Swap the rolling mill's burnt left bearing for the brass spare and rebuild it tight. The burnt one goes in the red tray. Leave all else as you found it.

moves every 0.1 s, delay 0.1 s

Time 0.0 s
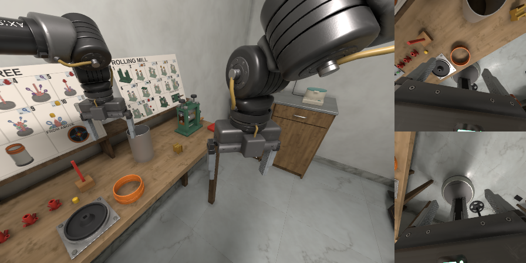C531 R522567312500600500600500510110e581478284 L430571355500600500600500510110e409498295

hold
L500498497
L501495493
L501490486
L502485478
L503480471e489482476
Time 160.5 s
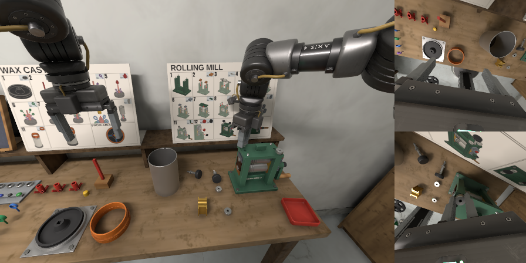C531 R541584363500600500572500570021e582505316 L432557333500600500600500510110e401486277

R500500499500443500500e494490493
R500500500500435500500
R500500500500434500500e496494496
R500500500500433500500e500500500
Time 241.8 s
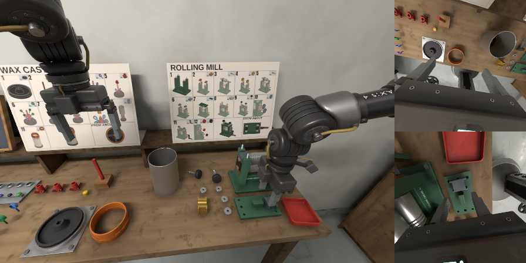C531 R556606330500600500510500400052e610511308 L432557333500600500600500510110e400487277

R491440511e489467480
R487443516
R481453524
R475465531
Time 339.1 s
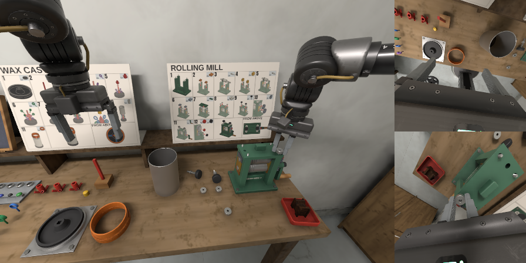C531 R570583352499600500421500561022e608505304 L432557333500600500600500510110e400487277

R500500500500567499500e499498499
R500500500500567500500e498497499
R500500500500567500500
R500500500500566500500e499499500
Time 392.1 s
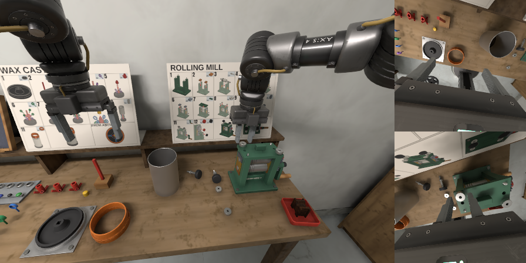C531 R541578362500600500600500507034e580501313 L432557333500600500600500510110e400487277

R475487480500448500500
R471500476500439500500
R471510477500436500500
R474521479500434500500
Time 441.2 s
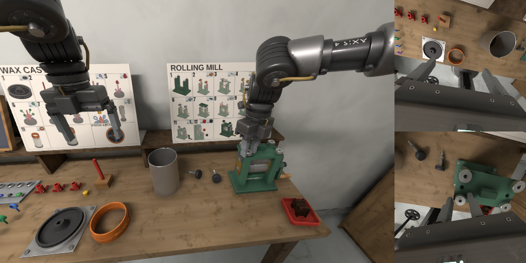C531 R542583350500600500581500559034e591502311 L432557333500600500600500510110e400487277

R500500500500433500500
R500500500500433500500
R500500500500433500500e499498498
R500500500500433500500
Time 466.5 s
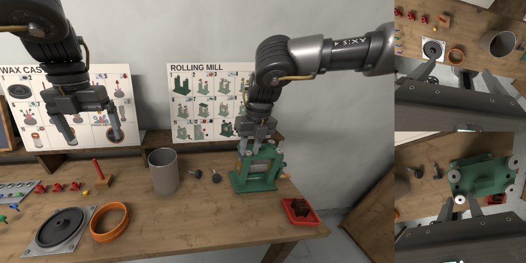C531 R542580349500600500599500511034e590501310 L432557333500600500600500510110e400487277

R505475500500476500500
R512477501500459500500e500483484
R518481502500445500500e502482481
R524485503500436500500e505484481
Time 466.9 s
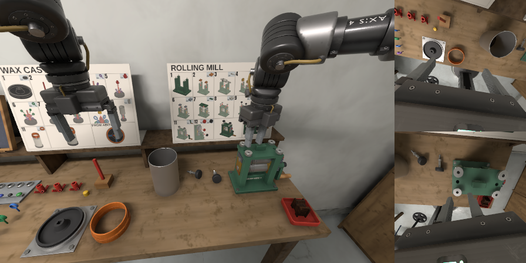C531 R546572350500600500583500556034e590495304 L432557333500600500600500510110e400487277

R527491502500434500500e508488483
R529496502500435500500e510491485
R529499502500436500500e512496489
R529503503500436499500e514502494
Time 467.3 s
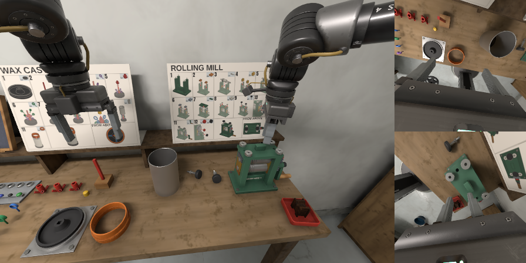C531 R556569351500600500520500598034e593492299 L432557333500600500600500510110e400487277

R528506503500435499500e518508499
R526512503500435500500
R522516502500437500500e519512502
R516521501501447500500e515512504
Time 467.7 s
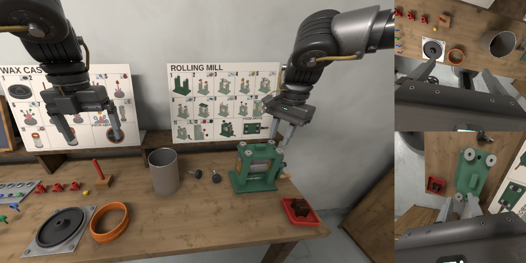C531 R566572352500600500438500579034e599494298 L432557333500600500600500510110e400487277

R509523500500460500500e514515507
R504522501500477500500e511516509
R501519500e509516510
R500514500
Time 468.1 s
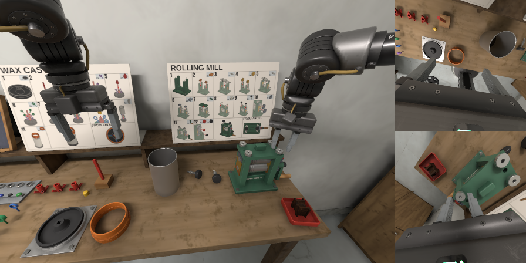C531 R570581352500600500409500541034e605499300 L432557333500600500600500510110e400487277

R500508500501501500478
hold
R500501500500500500500
hold
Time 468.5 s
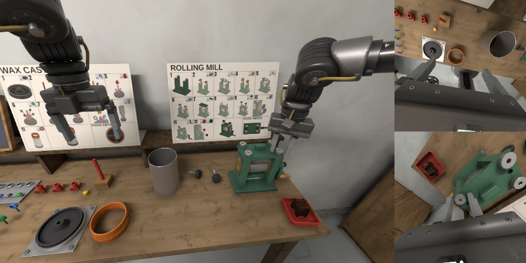C531 R570584352500600501409499542027e607502302 L432557333500600500600500510110e400487277

hold
hold
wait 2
R500501500500525500500
R500501500500550500500
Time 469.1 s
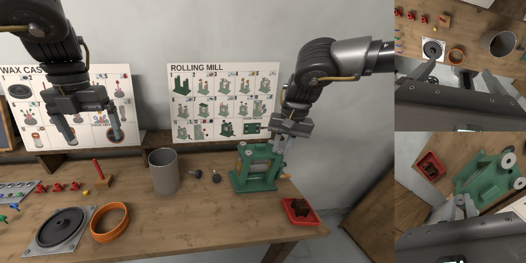C531 R570584352500600500410500543021e607502302 L432557333500600500600500510110e400487277

R500501500500566500500e504507504
R500500500500569500500
R500500500500569500500e503505503
R500500500500568500500e500500500
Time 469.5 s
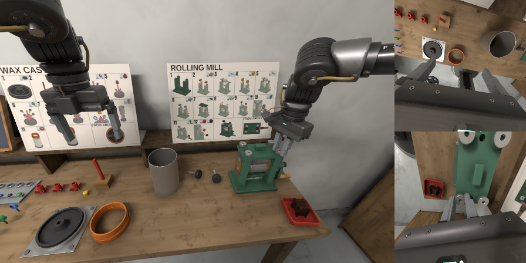C531 R570584352500600500470500595022e608504303 L432557333500600500600500510110e400487277

R500500500500569500500
R500500500500569500500e501503501
R500500500500568500500e500499499
R500500500500568500500e499498499
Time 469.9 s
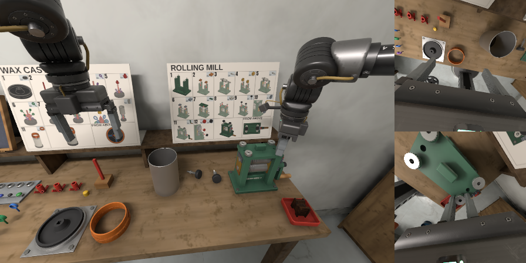C531 R570584352500600500556500583023e609505304 L432557333500600500600500510110e400487277

R500500500500569500500
R500500500500564500500e504506503
R500500500500542500500
R500500500500520500500
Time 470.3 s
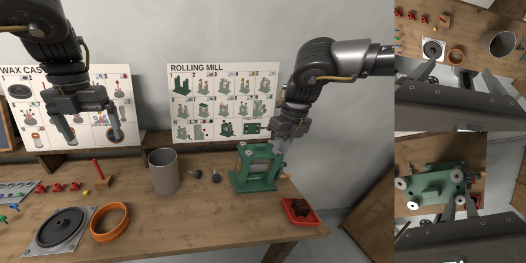C531 R570584352500600500599500512023e609506304 L432557333500600500600500510110e400487277

hold
hold
hold
R500500500500501500511
hold
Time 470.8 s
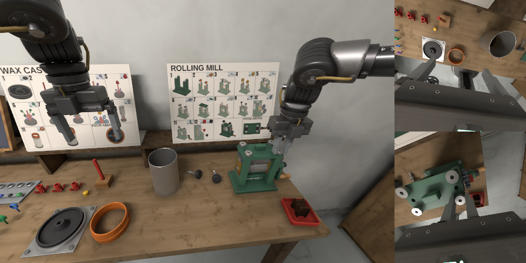C531 R570584352500600500600500503022e609507305 L432557333500600500600500510110e400487277

hold
hold
R500495500e498495496
R500485500e494486491
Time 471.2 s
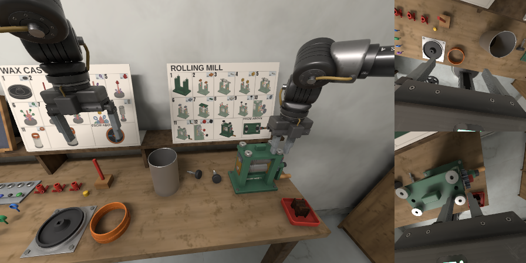C531 R570584352500600500600500503033e609507305 L432557333500600500600500510110e400487277

R496475500500496500514e487479489
R489471499499491500500e480478493
R478475499496479499500e469480500
R468483499493464498500e454482507
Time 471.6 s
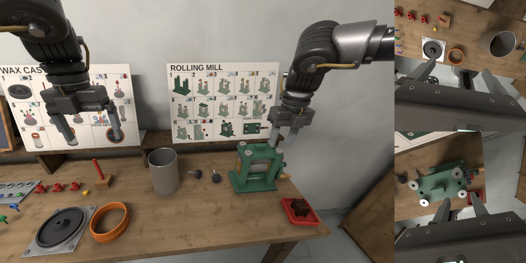C531 R567575352500600499599500510047e604500302 L432557333500600500600500510110e400487277

R459491499491450496500e439483511
R456497500491444494500e430485511
R454501500491440492500e425487508
R455505501493439490500e426491503
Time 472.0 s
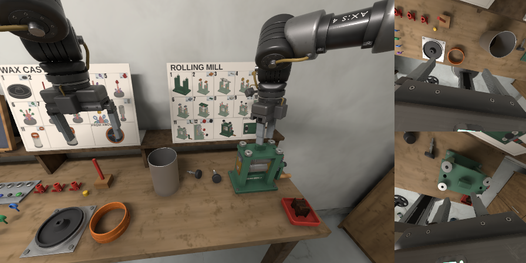C531 R552571352510599491572499569047e583493305 L432557333500600500600500510110e401487277

R457511502495439489500e432494498
R460518504497439489500
R464526505499439488500e460504500
R468532506502440489500e476509506
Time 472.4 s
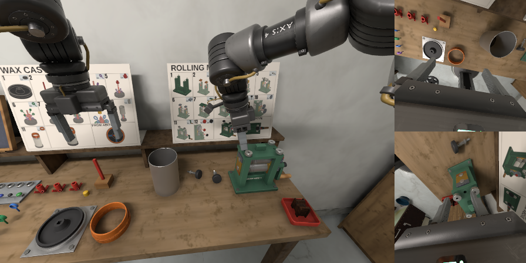C531 R536577353530595501498500600047e557491305 L432557333500600500600500510110e401487277

R473538507505440490500e491511510
R477541507507439491500e503515516
R480544507509439492500e512518519
R483545506510440494500e521523524
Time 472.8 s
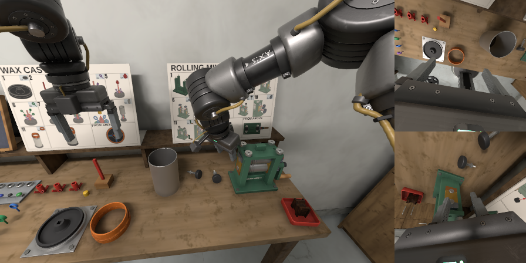C531 R525592356530590533425500566047e551495308 L432557333500600500600500510110e401487277

R486544505510445497500e530530528
R490542503509453499500e535535530
R494536502507467500500e533538528
R497527501504482500500e524533522
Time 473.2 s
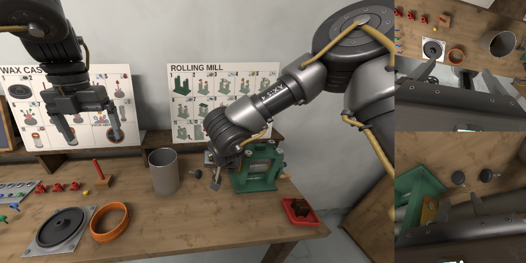C531 R520609357502583556400500503047e560506319 L432557333500600500600500510110e400487277

R499516501501493501500e512522512
R500507500e505509505
hold
hold
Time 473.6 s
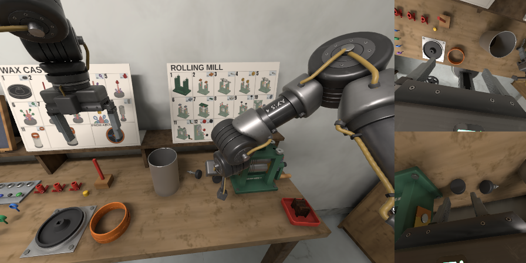C531 R519614358495582557400500492047e566515324 L432557333500600500600500510110e400487277

R501500500500500500500
hold
hold
R500500500
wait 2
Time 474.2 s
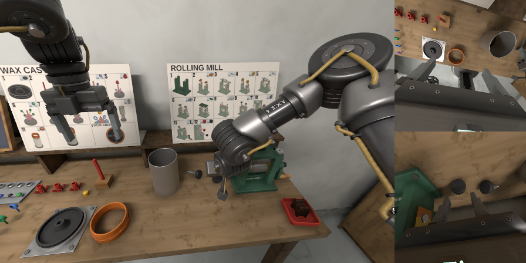C531 R519615358495582557400500492047e566515325 L432557333500600500600500510110e400487277

R500504501
R500510501
R500516500
R500519500
R500517500
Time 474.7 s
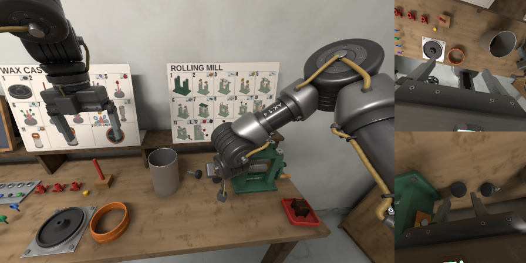C531 R519619358495582557400500492047e565519327 L432557333500600500600500510110e400487277

R500513500
R500508499
R500506499e502510504
hold
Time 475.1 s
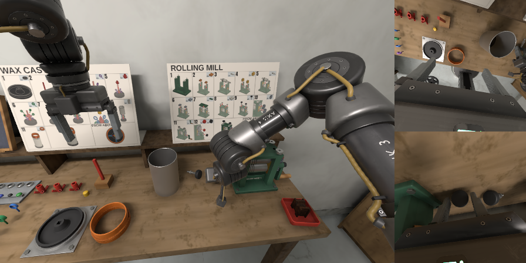C531 R519623358495582557400500492047e564522328 L432557333500600500600500510110e400487277

hold
hold
R500499500500500500478
hold
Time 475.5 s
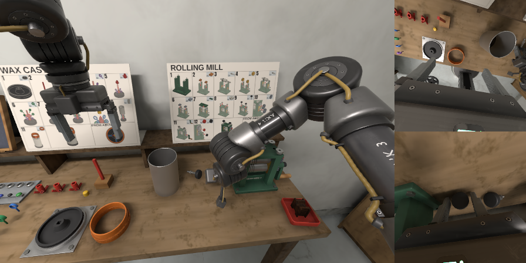C531 R519624358495582557400500492047e565524329 L432557333500600500600500510110e400487277

R500500500
hold
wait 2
R500496500
R500489500
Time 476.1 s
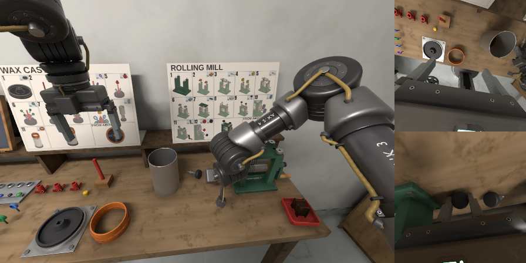C531 R519624358495582557400500492036e565524329 L432557333500600500600500510110e400487277

R501475500
R501460500
R502446500e515460478
R504438500e518456472
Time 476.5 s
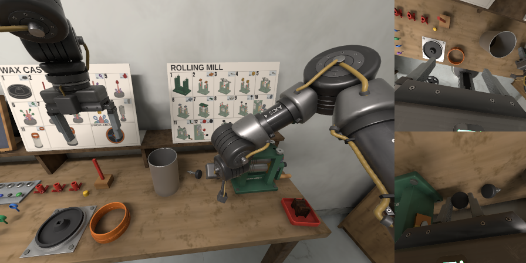C531 R519613358495582557400500492036e569514323 L432557333500600500600500510110e400487277

R506439500500499500500e522459470
R508444500499498499500
R508452499494490498500
R508459498488480497500
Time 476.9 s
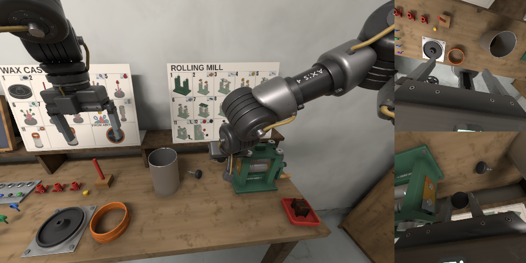C531 R522590358495583556401501490036e579500313 L432557333500600500600500510110e400487277

R510464496482470495500
R513464496479464493500
R517464495478461489500e507488486
R521465495479460486500e483480487
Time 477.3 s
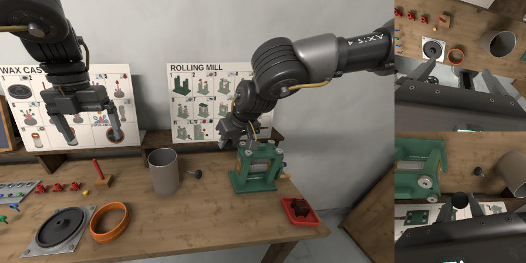C531 R525577356485592535410501457036e591499308 L432557333500600500600500510110e400487277

R526468495481460482500
R531472497484460480500
R537476499487460478500
R541480500490461476500
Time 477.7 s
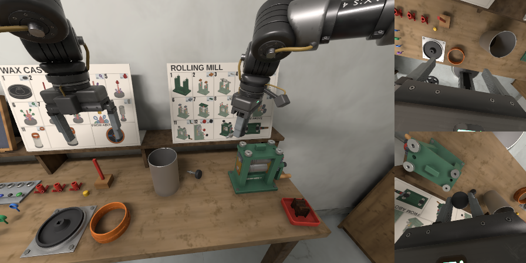C531 R535565355495600504445500416036e580490303 L432557333500600500600500510110e400487277

R545483502494461474500e444485485
R547487504497461474500e466492490
R549493506500460473500e489493490
R549500507503460473500e506491488
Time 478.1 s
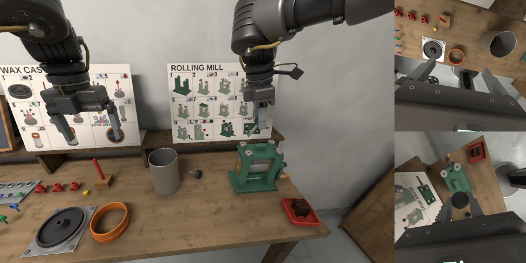C531 R552558356526597500495501400036e562484297 L432557333500600500600500510110e401487277

R542509508506462475500
R533518508508465478500e524496493
R520525506508473484500e525504504
R511527504506483490500e519509510
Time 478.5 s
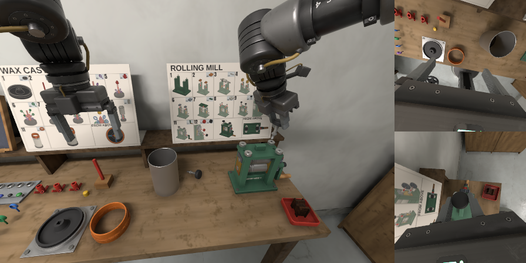C531 R567561358550583525545500411036e566481293 L432557333500600500600500510110e400487277

R504519503503492496500
R501510502
hold
R500501499
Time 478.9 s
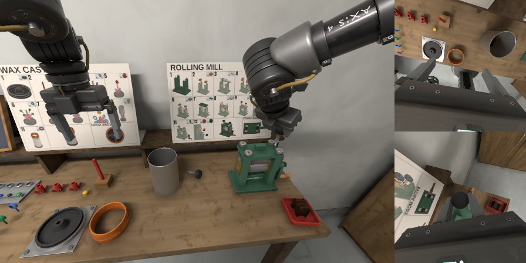C531 R570568359552577538559500419036e571484296 L432557333500600500600500510110e400487277

hold
hold
hold
hold
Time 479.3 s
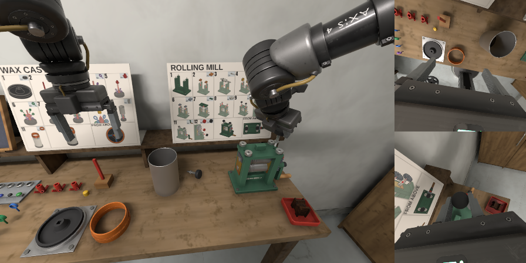C531 R570568360552577538559500419036e572484296 L432557333500600500600500510110e400487277

hold
R499501499501500499500
R499504499501500498500
R499508499501500498500
R499509500
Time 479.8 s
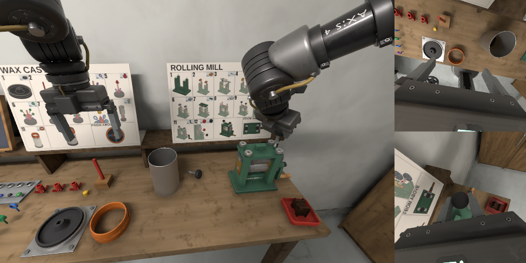C531 R570569359553576538559500419036e570484297 L432557333500600500600500510110e400487277

R500508500
R500505500
hold
hold
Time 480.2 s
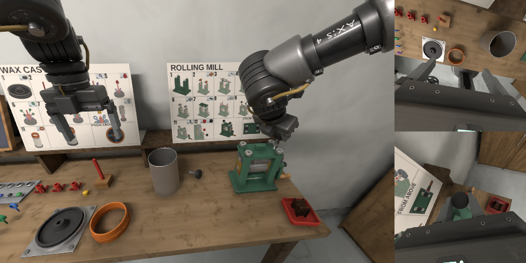C531 R570572359553575538558500419036e570485299 L432557333500600500600500510110e400487277

R500500500
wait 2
R500502500
R500504500
R500506500
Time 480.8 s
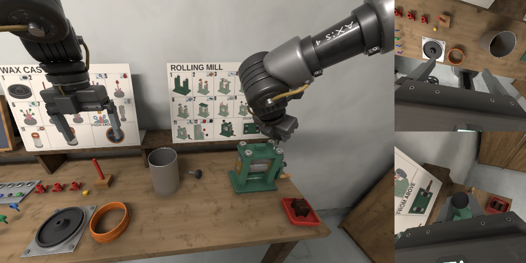C531 R570573359553575538558500419036e570486299 L432557333500600500600500510110e400487277

R500506500500500500512
hold
hold
hold
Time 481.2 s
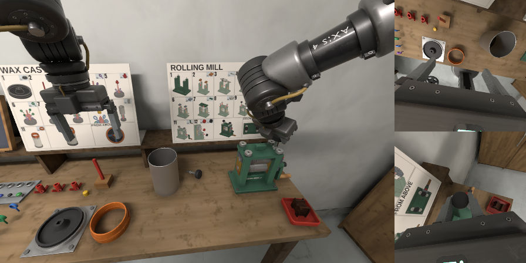C531 R570575359553575538558500419048e570487300 L432557333500600500600500510110e400487277

R500501500499500501500
R499500500495498508500
R499500500489496515500e542504497
R500500499483495523500e559511498
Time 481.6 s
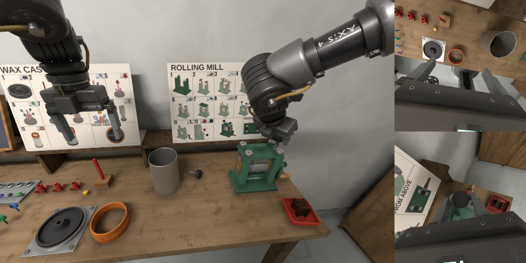C531 R570575359545582534560500420048e577487299 L432557333500600500600500510110e401487277

R501501498479494527500
R500500499477494527500
R498499499479494524500
R498499499484496518500
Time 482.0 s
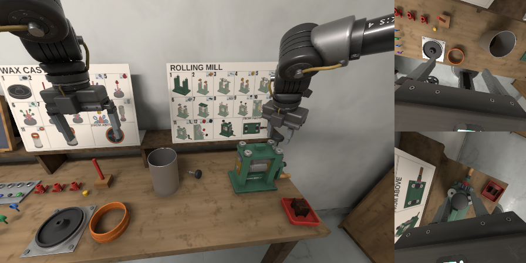C531 R569575359516598513566500425048e592492299 L432557333500600500600500510110e400487277

R498499499489497513478
hold
R500500500498499502500
hold
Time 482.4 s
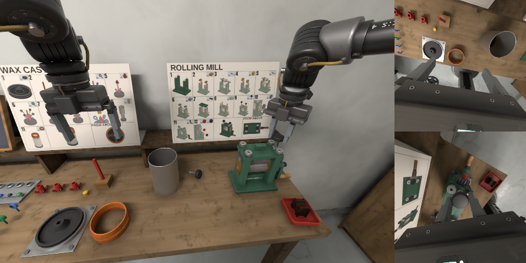C531 R569575359500600500569500427037e597495301 L432557333500600500600500510110e400487277

hold
hold
R500500500500525500500
R500500500500550500500
R500500500500565500500
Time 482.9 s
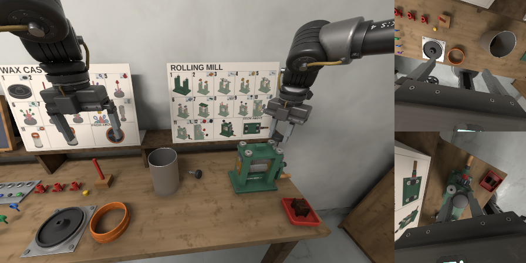C531 R569575359500600500562500421035e597496302 L432557333500600500600500510110e400487277

R500500500500566500500
R500500500500567500500e504505503
R500500500501567500500e502501500
R500500500501567500500
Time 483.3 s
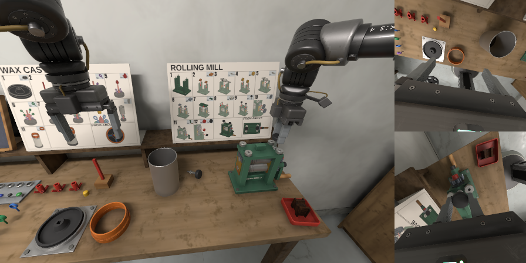C531 R569575359500600500479500402035e600500304 L432557333500600500600500510110e400487277

R500500501500567500500e500500500
R500500501501567500500
R500500501501566500500e499497498
R500500501501567500500
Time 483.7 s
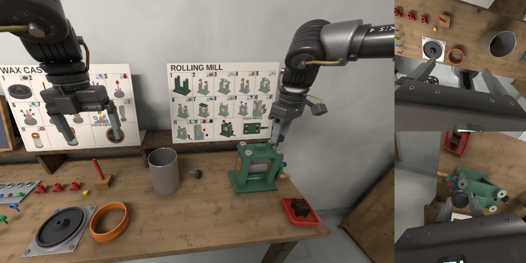C531 R569575359500600500406500466035e601500305 L432557333500600500600500510110e400487277

R500500501500567500500e498497498
R501500501500567500500
R501500501500566500500e498497498
R501500501500567500500
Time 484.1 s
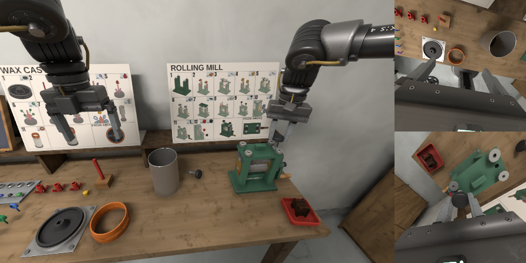C531 R569575359500600500409500542035e600500304 L432557333500600500600500510110e400487277

R501500501500566499500e497496498
R501500501500567499500
R501500501500567499500e498497499
R501500501500567500500e499499499
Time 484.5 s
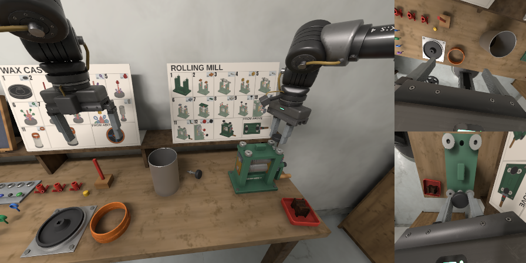C531 R569575359500600500476500597035e600500304 L432557333500600500600500510110e400487277

R501500500500566500500e498497498
R501500500500566500500e499500500
R501500500500567500500e500501501
R501500500500567500500e500500500
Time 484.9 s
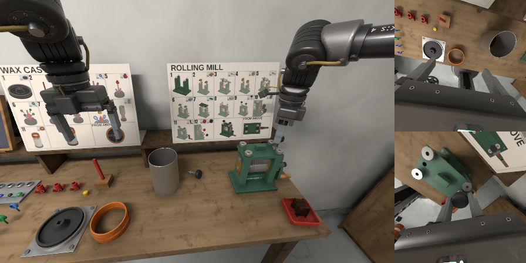C531 R569575359500600500569500572035e600500304 L432557333500600500600500510110e401487277

R501500500500566500500
R501500500500567500500e501502502
R501500500500563500500e500500500
R501500500500542500500
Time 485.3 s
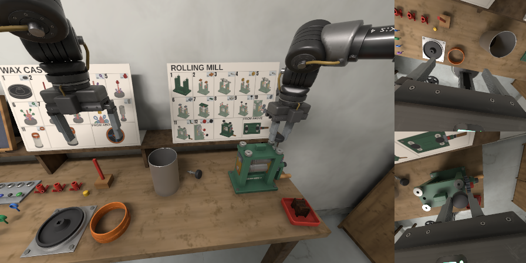C531 R569575359500600500600500502035e601501305 L432557333500600500600500510110e400487277

R500500500500519500500
hold
hold
hold
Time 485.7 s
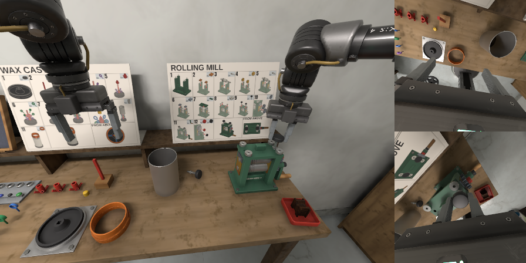C531 R569575359500600500594500465035e600500304 L432557333500600500600500510110e400487277

R500500500500499500513
hold
hold
hold
R500500500500487500500
